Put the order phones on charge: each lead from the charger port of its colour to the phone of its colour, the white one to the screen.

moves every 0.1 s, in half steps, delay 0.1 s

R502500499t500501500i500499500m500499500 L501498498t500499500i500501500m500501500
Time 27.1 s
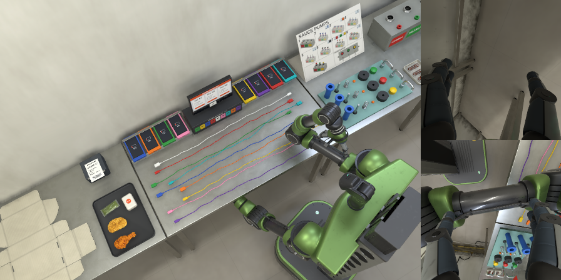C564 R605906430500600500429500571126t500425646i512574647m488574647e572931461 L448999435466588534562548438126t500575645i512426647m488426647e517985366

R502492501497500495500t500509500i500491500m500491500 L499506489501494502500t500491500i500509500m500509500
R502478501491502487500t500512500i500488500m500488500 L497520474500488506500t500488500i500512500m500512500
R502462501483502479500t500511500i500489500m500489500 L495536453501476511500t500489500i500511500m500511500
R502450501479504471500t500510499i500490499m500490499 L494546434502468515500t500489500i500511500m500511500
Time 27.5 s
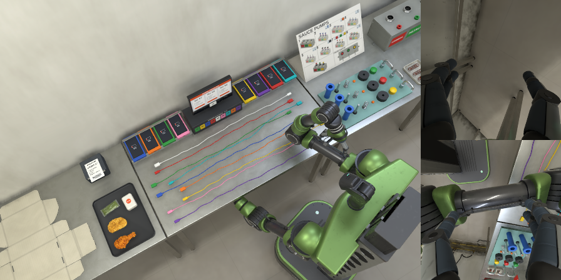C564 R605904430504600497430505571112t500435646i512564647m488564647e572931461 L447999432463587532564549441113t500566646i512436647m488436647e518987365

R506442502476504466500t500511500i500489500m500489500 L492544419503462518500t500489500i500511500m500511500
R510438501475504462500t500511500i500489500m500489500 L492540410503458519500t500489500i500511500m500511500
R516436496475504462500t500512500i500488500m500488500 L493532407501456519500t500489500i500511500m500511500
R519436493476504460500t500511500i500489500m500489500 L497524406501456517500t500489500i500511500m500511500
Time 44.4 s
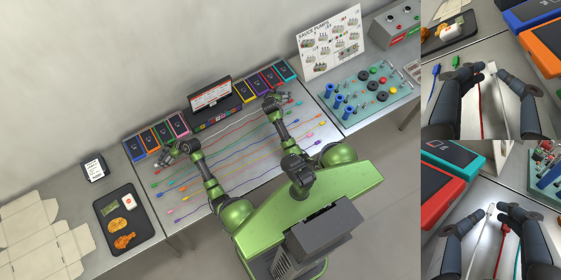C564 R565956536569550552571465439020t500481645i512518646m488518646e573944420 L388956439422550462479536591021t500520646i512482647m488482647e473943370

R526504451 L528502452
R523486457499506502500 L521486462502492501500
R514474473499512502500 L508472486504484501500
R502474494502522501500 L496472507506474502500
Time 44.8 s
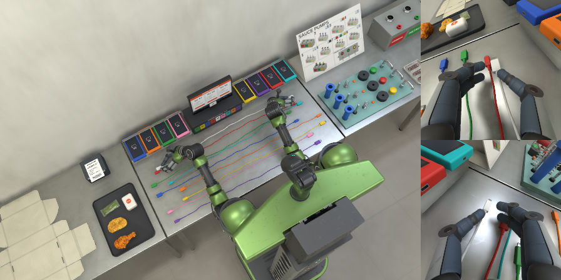C564 R569956529570551551570465438020t500481645i512518646m488518646e576947414 L392956432423550462477535591021t500520646i512482647m488482647e476946364

R496484507502530501500 L491482518506468502500
R492492512502536501500 L491490518506464502500
R490492514501538502500 L491492518507464504500
R490490514503536503500 L492492514507468504500
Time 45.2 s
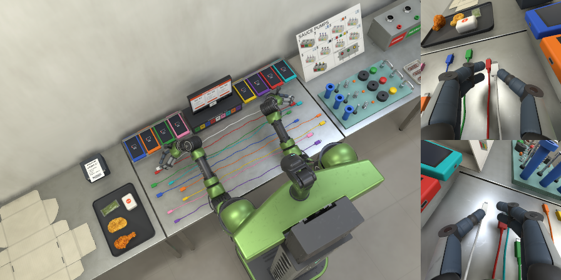C564 R568954530578551538558466426020t500481645i512518646m488518646e572944419 L390954435431551449460531586021t500520646i512482647m488482647e473942372

R490490512504536501500 L493494510506474502500
R493492510504532501500 L496496505504484501500
R493494509502526501500
hold
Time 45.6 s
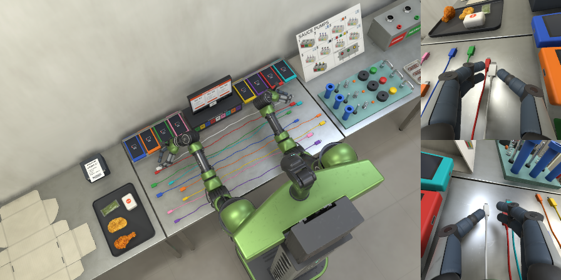C564 R567953532583551521541468415020t500481645i512518646m488518646e567938428 L389953437438552441447528580021t500520646i512482647m488482647e470937379

L501498498
hold
hold
R489506487502504501500 L494510490500496500500
R479514478502506501500 L490522483500494500500
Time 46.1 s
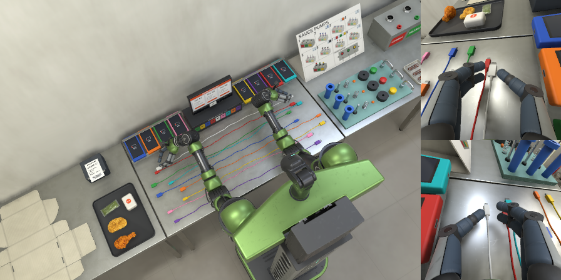C564 R566953532584551518538468413020t500481645i512518646m488518646e565936431 L389953437438552441447528580021t500520646i512482647m488482647e470937379

R476524475500506500500 L490530483500494500500
R484528483 L494530490
R499522496 L499520498
R515514506
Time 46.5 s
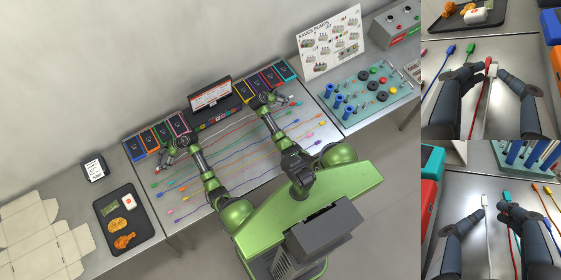C564 R563956529585551515535469412020t500481645i512518646m488518646e564936430 L388957435440552439444528578021t500520646i512482647m488482647e469937378

R523506513
R527502516 L502500499
R526500518
R525502515
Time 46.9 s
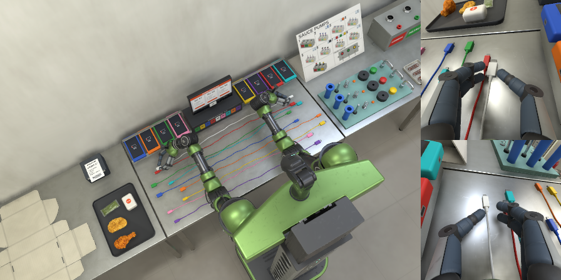C564 R566958531585551515535468412019t500481645i512518646m488518646e565936431 L388958435440552439444528578021t500519645i512482647m488482647e469937378

R516502509
Rt500499501
R504500501t500498501
hold
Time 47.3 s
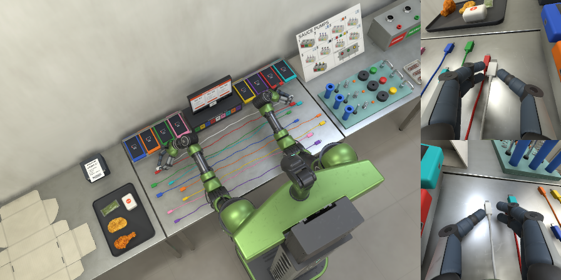C564 R569958533585551515535469412018t500482645i512518646m488518646e566936432 L388958435440552439444527578021t500519645i512482647m488482647e469937378

hold
Rt500497501 Lt500499500m500509500
Lt500498500m500526487
Lt500479495m500525488
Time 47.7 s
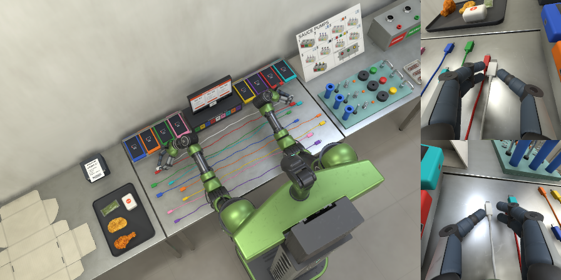C564 R569958533585551515535469412018t500482645i512518646m488518646e566936432 L388958435440552439444527578020t500519645i512482647m488482647e469937378

Rt500496501 Lt500480495
Lm500524484
Lt500485495m500528482
Lm500530481
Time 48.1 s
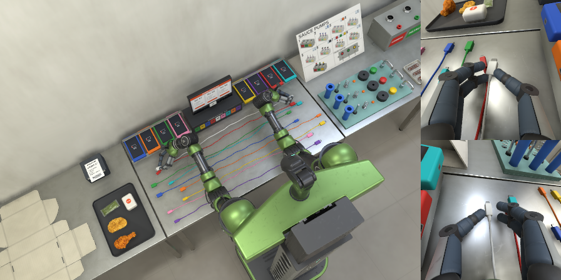C564 R569958533585551515535469412019t500482645i512518646m488518646e566936432 L388959435440552439444528578011t500513646i512482647m488489645e469937378

Lt500487495
Rt500496501
hold
hold
Rt500499500m500480492
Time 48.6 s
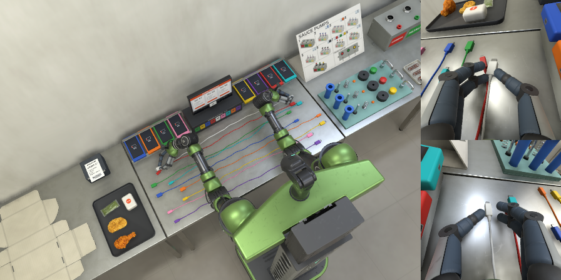C564 R569958533585551515535469412019t500481645i512518646m488518646e566936432 L388959435440552439444528578011t500514646i512482647m488490644e469937378

Rt500511499m500474487
Rt500520495
Rm500485490
Rm500476482
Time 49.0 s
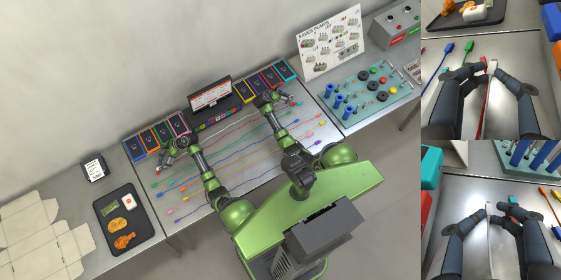C564 R569958533585551515535469412009t500486646i512518646m488506642e566936432 L388959435440552439444528578011t500514646i512482647m488490644e469937378

Rt500512495m500472480
Rt500511496
hold
R501500498
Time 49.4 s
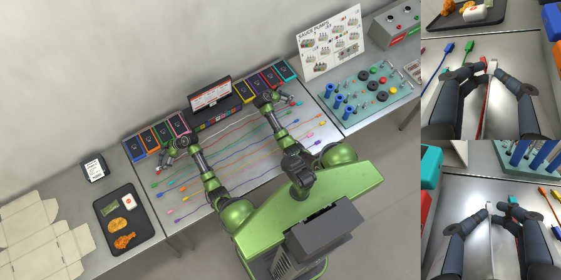C564 R569958533585551515535468412008t500487646i512518646m488507642e566936432 L388959435440552439444528578011t500514646i512482647m488490644e469937378

Rt500513495m500473481
hold
hold
R497478497500498500500 L506474502500502500500
R491456493500494500500 L515450506500506500500
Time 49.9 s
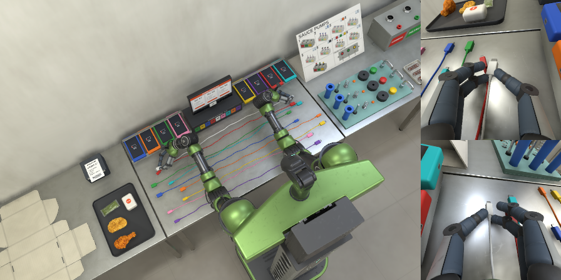C564 R569958533585551515535468412009t500486646i512518646m488506642e566936432 L388958435440552439444528578011t500514646i512482647m488490644e469937378

R478442483500482500500 L543426518500520500500
R466442474501468498500 L570422530498532499500
R457446467499460498500 L591434538498542501500
R453448468499458498500 L596454542496544501500
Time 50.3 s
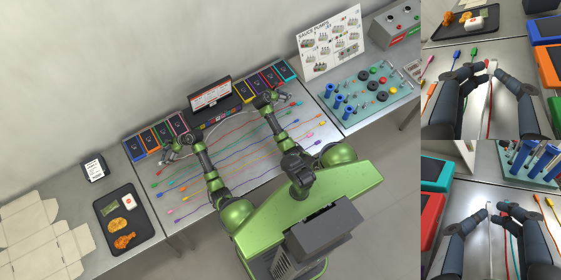C564 R565949530582551526546468417009t500486646i512518646m488506642e566938429 L396947439433552447455528585011t500514646i512482647m488490644e472939378

R451452467499456498500 L596474544496546501500
R450456469499456498500 L595488546496546499500
R451458467499456498500 L598494544498546499500
R453458468499456498500 L598494544498546499500
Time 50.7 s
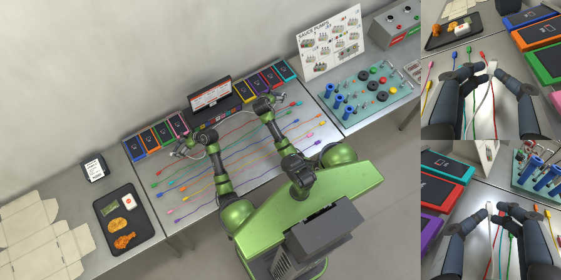C564 R556941526573550547566466433009t500486646i512518646m488506642e567942421 L413942448420551467481530593011t500514646i512482647m488490644e480943373

R453462468499456498500 L596496544498546501500
R452462470499458498500 L596496544498546501500
R450462469499458498500 L596496544498546499500
R452460470499456498500 L596496544496546499500
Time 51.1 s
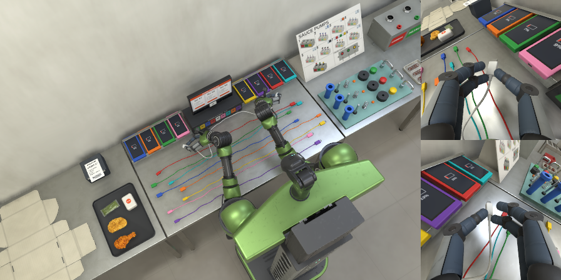C564 R546934521559550564581465453009t500486646i512518646m488506642e569945415 L430941456414550491508532595011t500514646i512482647m488490644e487946369

R453462468499456498500 L594496543496546499500
R455462469499456498500 L594496543498546499500
R452462470499456498500 L594496543498546499500
R456464471499458498500 L593496545498546499500
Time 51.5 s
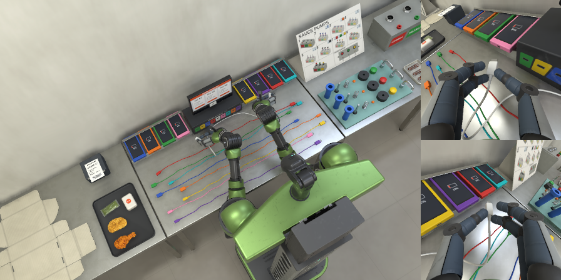C564 R537928516540549577590463477009t500486646i512518646m488506642e570946412 L447941465415550514534533588011t500514646i512482647m488490644e491947365

R461470477499466498500 L593496545496546499500
R472476482499474498500 L594496543496548499500
R482484489 L594494543498548499500
R493492494500492500500 L589498544498546499500
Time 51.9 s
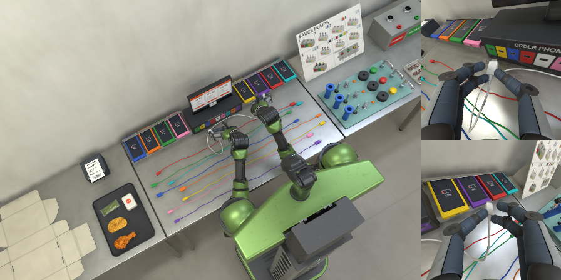C564 R531923512525549583592461496009t500486646i512518646m488506642e570946412 L464940473422551536557535574011t500514646i512482647m488490644e494947365

L571510549498540499500
L549524555498532499500
L519534551
L497538541500508500500
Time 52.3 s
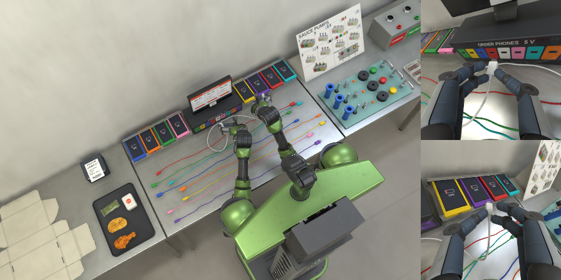C564 R530922512523549584592461498009t500486646i512518646m488506642e570946412 L476943483432551553573536558011t500514646i512482647m488490644e495947366

L491528524
hold
hold
hold
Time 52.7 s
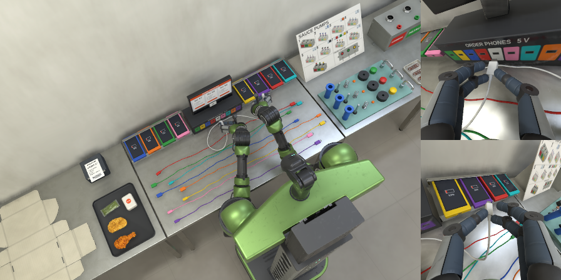C564 R530922512523549584592462497009t500486646i512518646m488506642e570946412 L475947488433551554574536557011t500514646i512482647m488490644e495946368

L492498508502502499500
L487500517
L486500519502502499500
L490500514
L494498507
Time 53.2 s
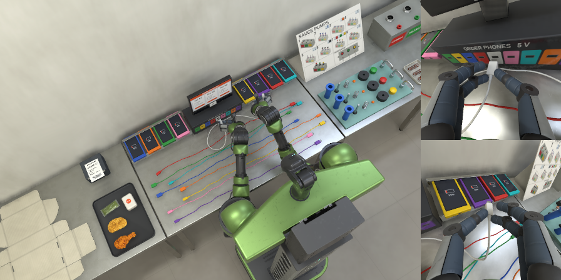C564 R530922512523549584592462497009t500486646i512518646m488506642e570946412 L473948490434551555574535557011t500514646i512482647m488490644e494945370

L495498503
L498498501
L499498504
L498498506
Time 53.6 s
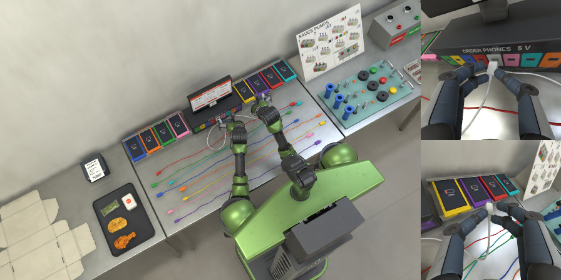C564 R530922512523549584592462497009t500486646i512518646m488506642e570946412 L473948491434551555575535556011t500514646i512482647m488490644e494945370

L496498505
L495498505
hold
hold
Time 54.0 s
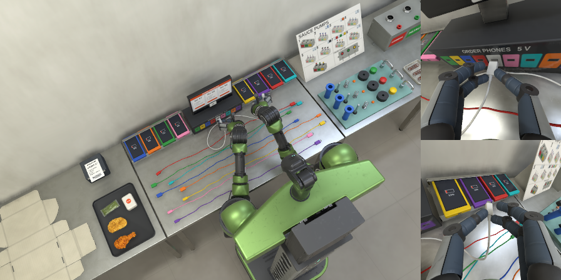C564 R530922512523549584592462497009t500486646i512518646m488506642e570946412 L473948491434551555575535556011t500514646i512482647m488490644e494945371

L493500509
L490500512
L487500517
L484498518
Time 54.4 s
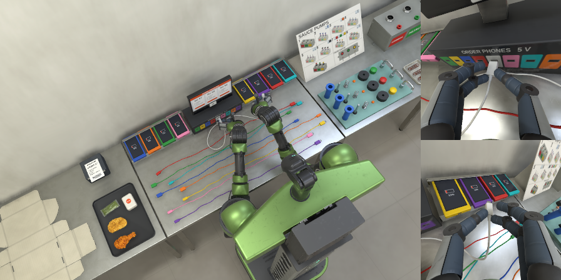C564 R530922512523549584592462497009t500486646i512518646m488506642e570946412 L472948492434552555575535556011t500514646i512482647m488490644e494944371

L487500515
hold
hold
L495500505t500489496m500523487
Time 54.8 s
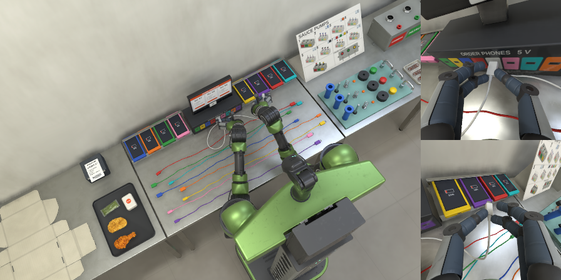C564 R530922512523549584592462497009t500486646i512518646m488506642e570946412 L472948493434552555575535556011t500514646i512482647m488490644e493944372

L499500498t500496499m500508497
Lt500501500i500499500m500499500
L499496496t500502500i500497500m500498500
L504478487t500504500i500496500m500497500
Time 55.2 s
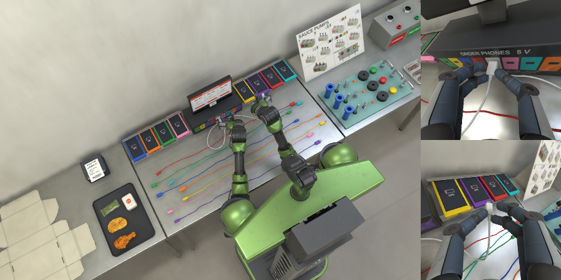C564 R530922512523549584592462497009t500486646i512518646m488506642e570946412 L472948493434551555575535556013t500515646i512482647m488489644e493944372

L505458474502498501500i500499500
L488440453502486501500i500502500m500499500
L467434434502474501500t500502500m500498501
L445434422500462500500m500497502
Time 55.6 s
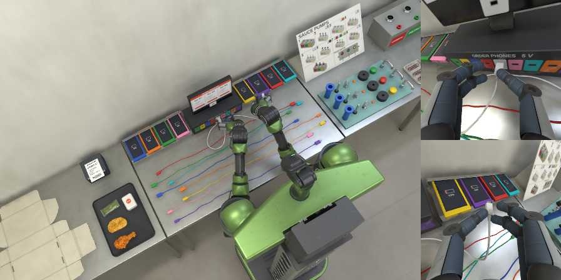C564 R530922512523549584592462497009t500486646i512518646m488506642e570946412 L471941488432551553572535560018t500519646i512480647m488487644e494945371

L431442420500456500500t500501499m500496502
L424456423500454500500t500500499
R495500496 L421472428502454501500m500498501
R474498489500494500500 L417486433502454501500
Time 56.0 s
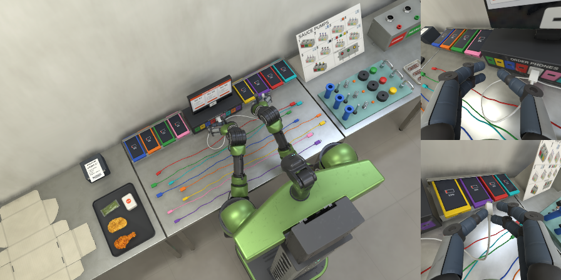C564 R530922512523549584592462497009t500486646i512518646m488506642e570946412 L459931474421551534555534576020t500520646i512482647m488484646e493945370

R448498479500488500500 L416494437502454501500m500499500
R417496468500480500500 L414498438500454500500m500499500
R397496461500474500500 L415498439500454500500
R384494455500470500500 L413498440500454500500
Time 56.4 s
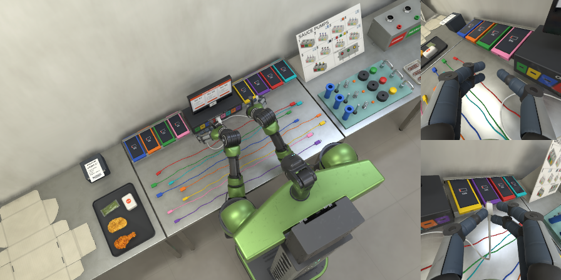C564 R520922508516549585592461505009t500486646i512518646m488506642e568946412 L443930462415551512532534589020t500519645i512482647m488483646e490945370

R380496454500470500500 L413498440502454501500
R380496454500470500500 L415498441502454501500
R380496454500470500500 L415498439502454501500
R380494454500468500500 L415500441500454500500
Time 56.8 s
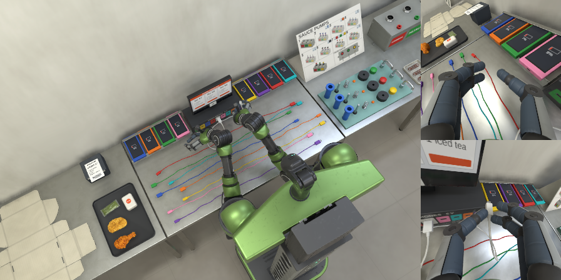C564 R498922501501549587590461521009t500486646i512518646m488506642e561944411 L428930452415551488506533594020t500519645i512482647m488482646e487944371

R381496456500468500500 L413504440500454500500
R386498468499472502500 L410512443502454501500
R397502483499476502500 L408524449501454502500
R421506507499484502500 L404544456501456502500
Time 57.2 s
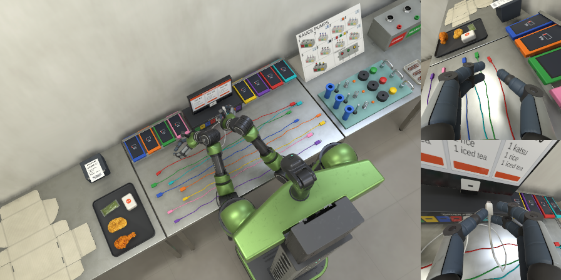C564 R477921494485549586584461537009t500486646i512518646m488506642e554941411 L412932441422551465479532592021t500519645i512482647m488482646e481943373

R451510526 L403558462500456500500
R476508525500496500500 L406574463500458500500
R494502515 L416580466502460501500
L436574469502468501500
